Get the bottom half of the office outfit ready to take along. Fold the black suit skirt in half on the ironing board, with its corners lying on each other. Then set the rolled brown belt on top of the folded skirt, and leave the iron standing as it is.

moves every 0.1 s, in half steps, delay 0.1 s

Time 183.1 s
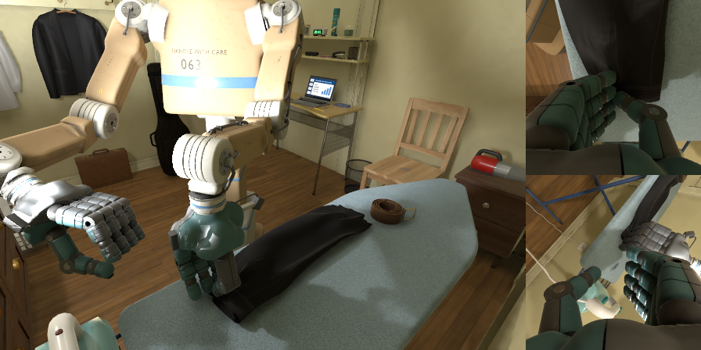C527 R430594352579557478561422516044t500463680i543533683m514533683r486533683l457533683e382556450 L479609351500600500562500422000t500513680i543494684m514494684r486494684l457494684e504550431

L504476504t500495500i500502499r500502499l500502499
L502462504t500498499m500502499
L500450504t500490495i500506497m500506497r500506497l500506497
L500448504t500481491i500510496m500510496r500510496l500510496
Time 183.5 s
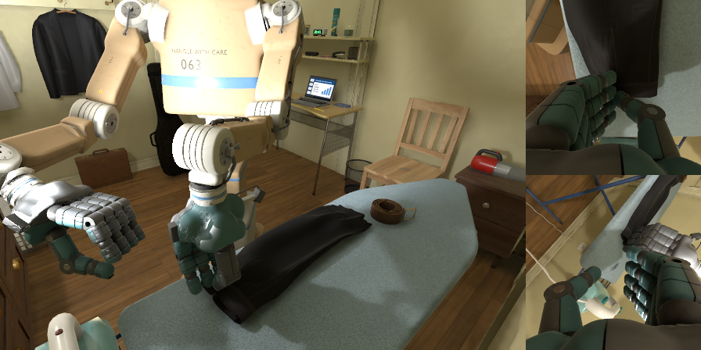C527 R431594352579557478561422516044t500463680i543533683m514533683r486533683l457533683e382556450 L479605351500600500562500422000t500512681i543495684m514495684r486495684l457495684e505549430

L500464504t500475486i500512494m500512494r500512494l500512494
Lt500476487
Lt500501500i500496500m500496500r500496500l500496500
L502498502t500501501i500496500m500496500r500496500l500496500
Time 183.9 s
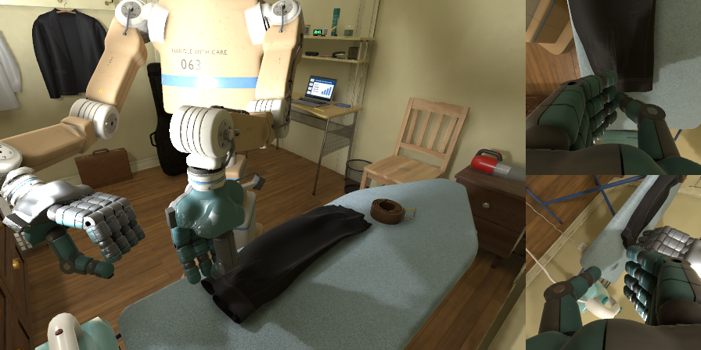C527 R430594352579557478561422516044t500463680i543533683m514533683r486533683l457533683e382556450 L479598351500600500563500422000t500510680i543496683m514496683r486496683l457497683e505548429

hold
Lt500489495i500504498m500504498r500504498l500504498
hold
Lt500492497i500503499m500503499r500503499l500503499
Lt500497498i500502499m500502499r500502499l500502499
Lt500499500i500501500m500501500r500501500l500501500
Lt500501500i500500499m500499500r500499500l500500499
Li500500499l500500499
Li500501500l500501500
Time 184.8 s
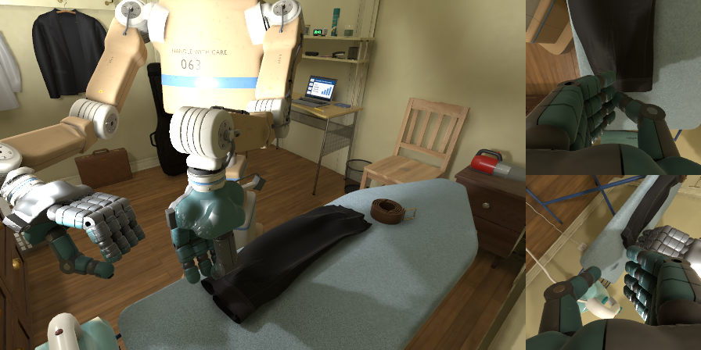C527 R430594352579557478561422516044t500463680i543533683m514533683r486533683l457533683e382556450 L479598351500600500562500422000t500510680i543493683m514493683r486493683l457493683e505548429

Lt500499500i500501500l500501500
Lm500501500r500501500
hold
Lt500498500
hold
Lt500499500
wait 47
R498496504 L500496504498500498500
R496494504 L499498506494500497500t500503500i500497500m500497500r500497500l500497500
R493494505 L497500508493500495500t500514501i500487501m500493500r500493500l500487501
R488494503 L497500508493500495500t500516500i500483500m500478500r500478500l500483500
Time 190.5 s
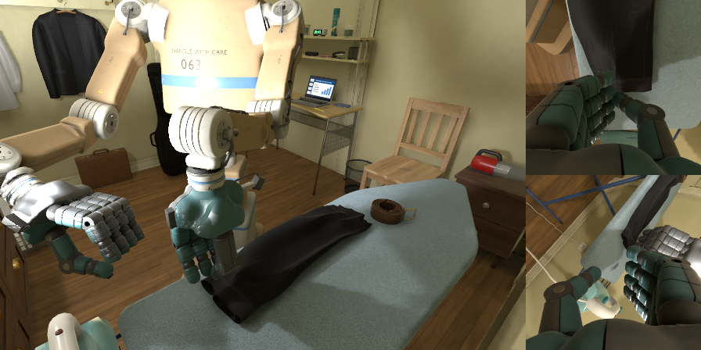C527 R430594352579557478561422516044t500463680i543533683m514533683r486533683l457533683e381556450 L479598351501600498563498422000t500510680i543492684m514492684r486492684l457492684e505549430

R486496504 L497500506493500495500t500523500i500478500m500481500r500481500l500478500
R486494504 L497502506493500495500i500485499m500485499r500485499l500485499
R486494504 L497502506491502493500i500491500m500491500r500491500l500491500
R486494504 L499502508491500493500
